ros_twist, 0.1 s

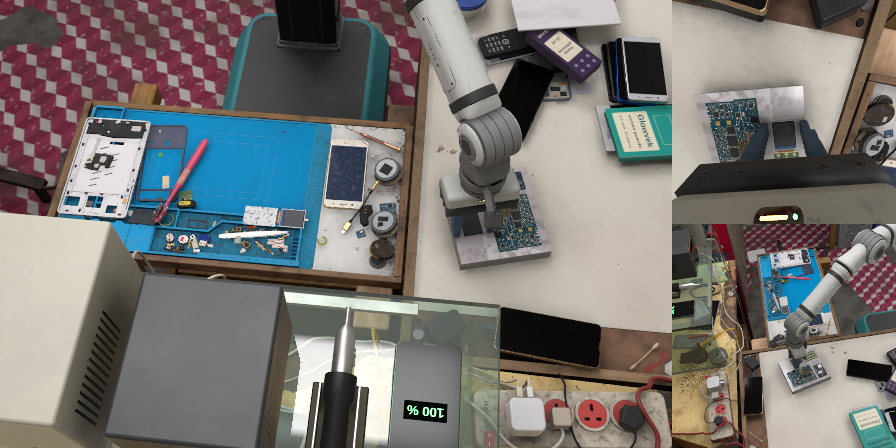R 713 409 36, 10 3 -99, 26 -97 0, 44. Camera 1295 282 1115, -46 -8 -88, -11 99 -3

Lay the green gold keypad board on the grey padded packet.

twist: {linear: {x: 0.000, y: 0.000, z: 0.000}, angular: {x: 0.00, y: 0.00, z: 0.00}}
gripper: {position: 0.049}
